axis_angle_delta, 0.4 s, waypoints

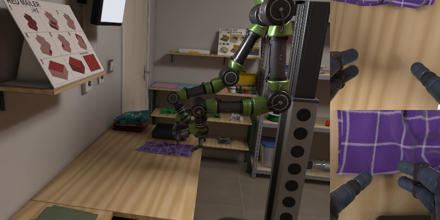R 473 -76 56, 2 26 -97, 99 11 5, 31, tips 0 -25 145, 12 24 147, -12 23 147. L 419 183 116, 51 -27 -82, -86 -12 -49, 65, tips 0 42 145, 12 -41 147, -12 -41 147. Base. Camera 295 1584 678, 16 -95 -27, -98 -18 4

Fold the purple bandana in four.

right position: 0.0 0.2 -0.8; rotation: 0.01 -0.21 0.98 8.1; gripper: 3.1; thumb: 0.0 0.0 0.0; index: 0.0 0.0 0.0; middle: 0.0 0.0 0.0
left position: -0.6 0.0 -0.3; rotation: 0.35 -0.58 -0.73 7.3; gripper: 6.6; thumb: 0.0 0.0 0.0; index: 0.0 0.0 0.0; middle: 0.0 0.0 0.0
base: 0.0 0.0 0.0
